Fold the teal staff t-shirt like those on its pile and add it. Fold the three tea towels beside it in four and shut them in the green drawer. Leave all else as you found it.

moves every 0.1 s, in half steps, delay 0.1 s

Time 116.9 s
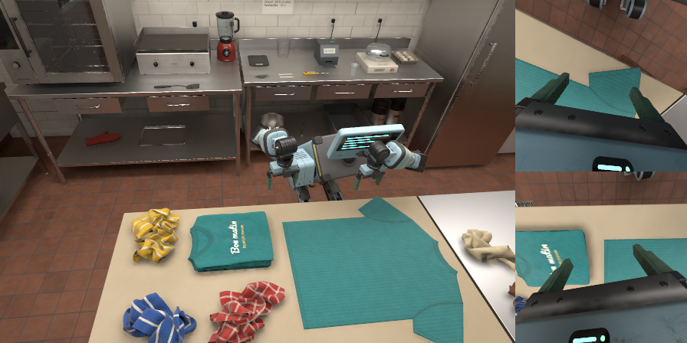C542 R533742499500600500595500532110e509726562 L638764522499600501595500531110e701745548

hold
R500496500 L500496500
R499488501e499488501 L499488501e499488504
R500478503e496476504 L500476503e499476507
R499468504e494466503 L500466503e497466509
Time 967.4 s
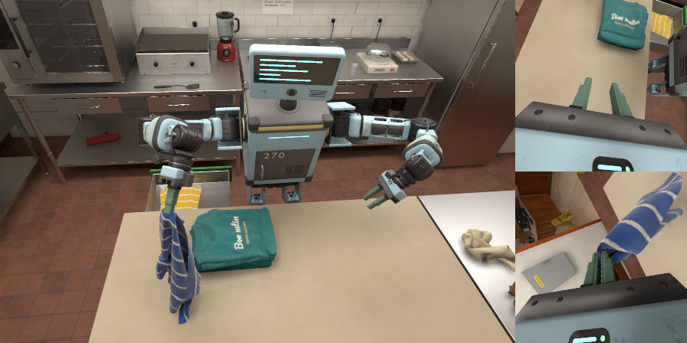C542 R439671397480574435522568570004e407664487 L606715449433574492489500599034e675682522

R546432516504492498500e531462488 L503476497499502516500
R546432516503490497500e530462492 L501474496498500514500
R546436516503490497500e531462494 L501478496499500513500
R547434517501490499500 L501476499499500513500
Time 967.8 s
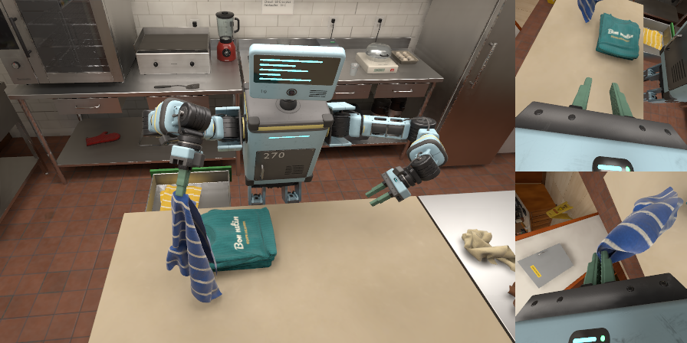C542 R449656400486575436518566573004e413655484 L607709448425566491489500599034e675682524

R549436519503490500500 L501476499499500513500
R551438518503490500500 L503476497499500513500
R553440520501492499500 L503476497499500513500
R554442521501492499500 L503476497499500513500
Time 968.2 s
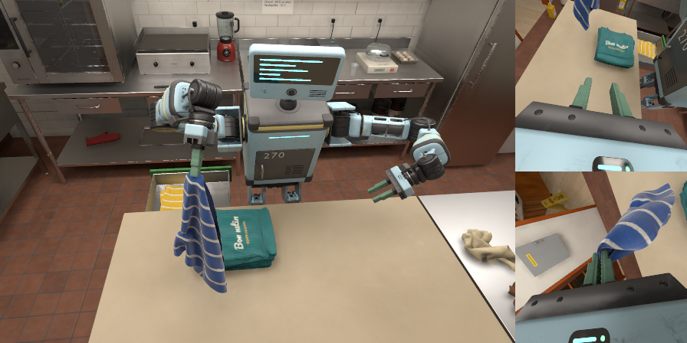C542 R460642404491577436513564575004e422647482 L607704447419558491489500599034e675683524

R559444523503490497500 L501476496498500514500
R561450522504490498500e548462502 L501476499498500514500
R566454524503490500500e550462503 L503476497498500514500
R571462526501488499500e547470500 L503476497499500516500
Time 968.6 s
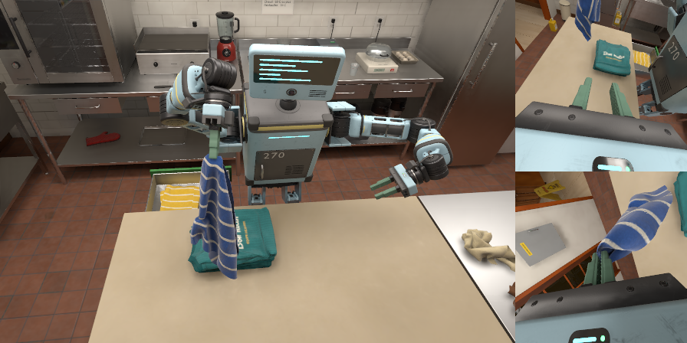C542 R473630409497578437508563578004e432639482 L608698447414549490489500599034e676683525

R574472526503488497500e545476499 L501478496499500516500
R576480525504490498500e547480497 L501480496499500513500
R579484528503492497500e548478499 L501478496497500511500
R578490525504492496500e547482497 L503482497499500513500
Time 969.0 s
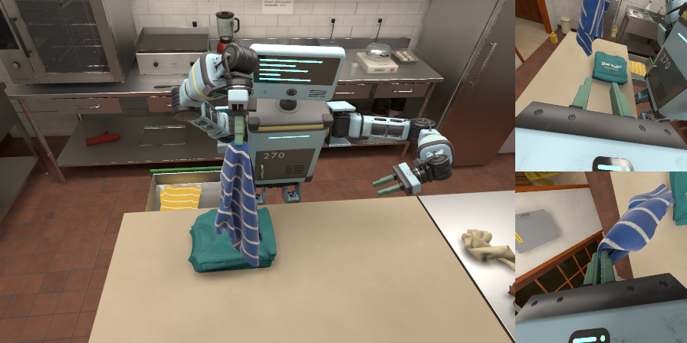C542 R490624414503579439502561579004e443633481 L608693446409540490489500599034e676684525

R578492525506492497500e551484499 L503484497500500511500
R580488526503494497500 L501482496499500510500
R580494523503494497500 L501488496499500510500
R580492526503492497500 L503484497497500511500
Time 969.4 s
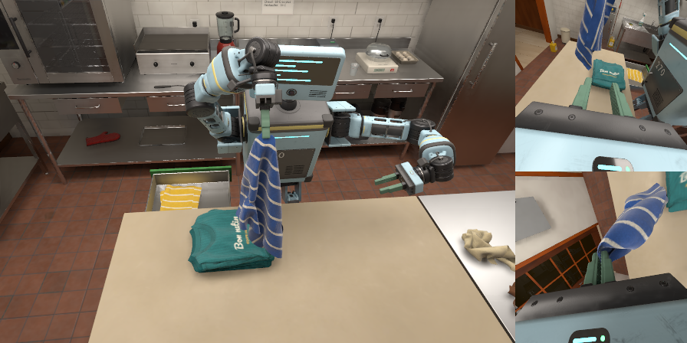C542 R508622420508581442500559581004e454629481 L609690445406532490489500599034e676685525

R580494526503494497500 L501486499499500510500
R578498525503494497500 L501488499499500510500
R580498523504494498500e561490511 L503490497499500510500
R580498523504494498500 L501490496499500510500
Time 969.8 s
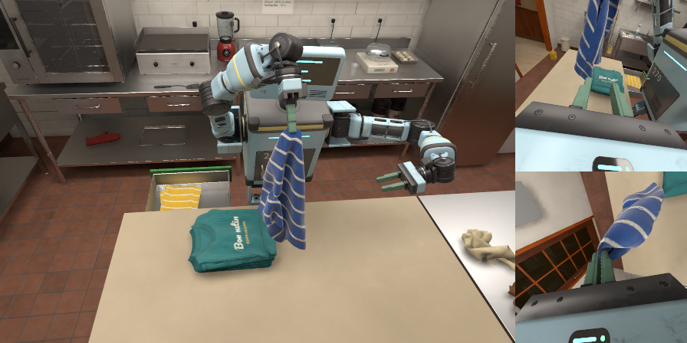C542 R526620425512582444497557582004e467627481 L609687444404524489489500599034e676686525

R578498525501494499500 L501490496499500510500
R563500518501494499500 L501494499499500507500
R544500512501496499500 L500496500499500504500
R521500507 L499498499500500503500
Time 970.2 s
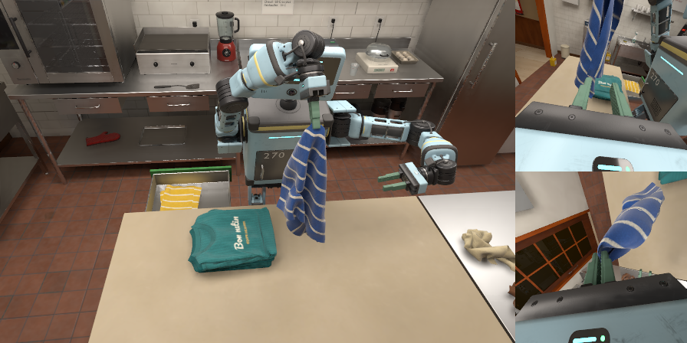C542 R541620429515583446494555583004e481626484 L610685444402518489489500599034e676686525

R506500503
hold
hold
hold
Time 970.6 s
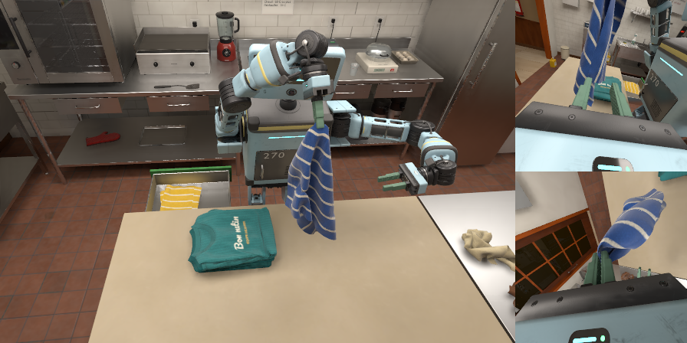C542 R543620430516583446494555583004e483626484 L609685443402517489489500599034e676686525

hold
hold
hold
hold
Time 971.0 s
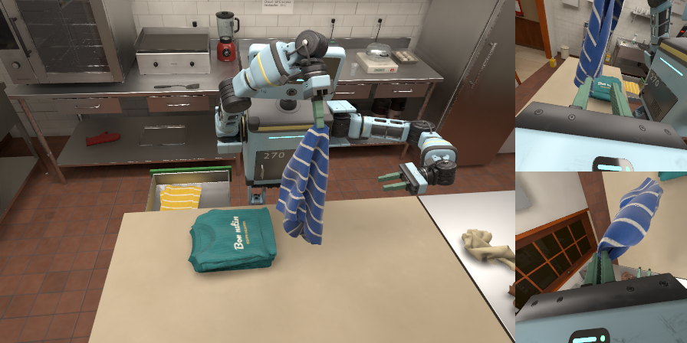C542 R543620430515583446494555583004e483626484 L610685443402517489489500599034e676686525

hold
hold
hold
hold
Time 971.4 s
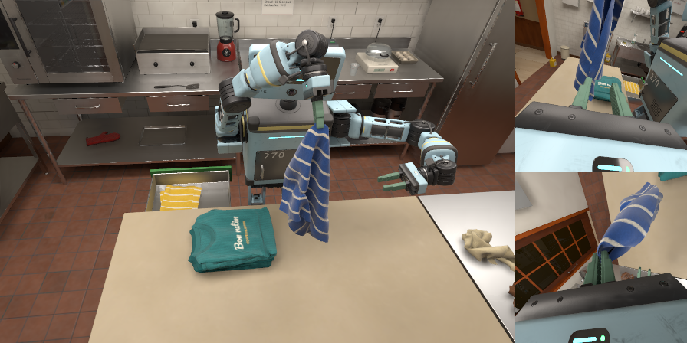C542 R543620430515583446494555583004e483626484 L610685443402517489489500599034e676686525

hold
hold
hold
hold
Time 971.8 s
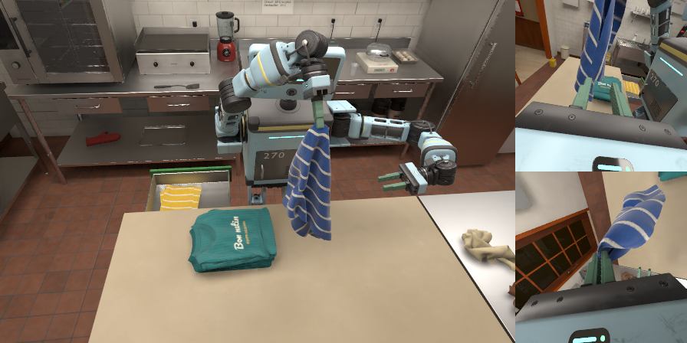C542 R543620430515583446494555583004e483626484 L609685443402517489489500599034e676686525

hold
hold
hold
hold
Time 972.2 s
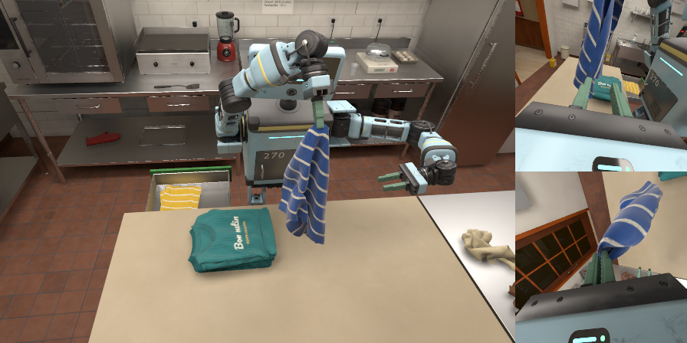C542 R543620430515583446494555583004e483626484 L610685443402517489489500599034e676686525

hold
hold
hold
hold
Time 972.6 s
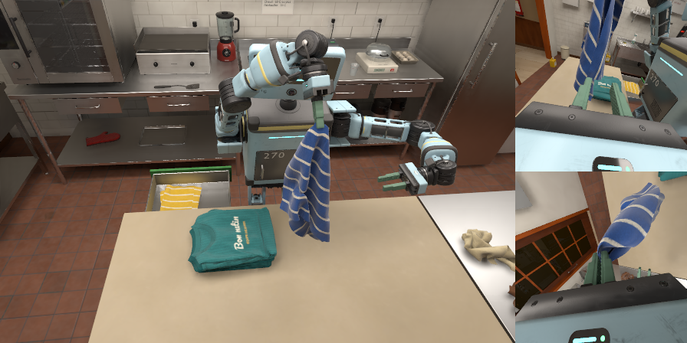C542 R543620430515583446494555583004e483626484 L610685443402517489489500599034e676686525

hold
hold
hold
hold
